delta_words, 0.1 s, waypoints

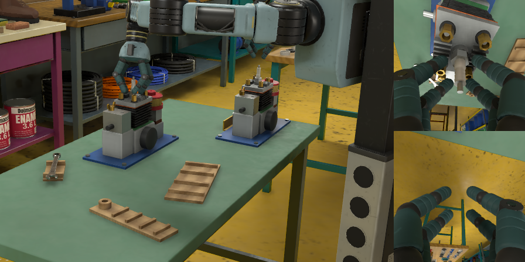R 233 429 2150, 7 96 29, -97 0 23, 19, tips 19 -18 131, 19 17 131, -19 17 131, -19 -17 131. L -170 462 1720, -7 95 -29, 97 0 -24, 29, tips 20 23 130, 19 -22 131, -19 -16 131, -19 16 131. Base. Camera 648, 1 32 95, 100 -3 0

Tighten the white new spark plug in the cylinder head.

R right 0 tipaway 0 close 1t500500500i500499500m500500500r500501500 L right 1 up 2 near 1 ccw 1 close 3t499498501i500501500m500496500r500504500 B500500500
